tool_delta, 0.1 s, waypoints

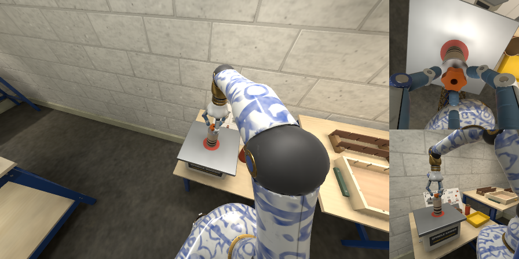R 95 473 405, -1 100 0, 86 1 -52, 47, tips 0 -31 146, 27 15 146, -27 16 147. Base. Camera 810, 0 78 63, 100 0 0

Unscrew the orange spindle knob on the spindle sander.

R500500500500500516499t500500500i500500500m500500499 B500500500
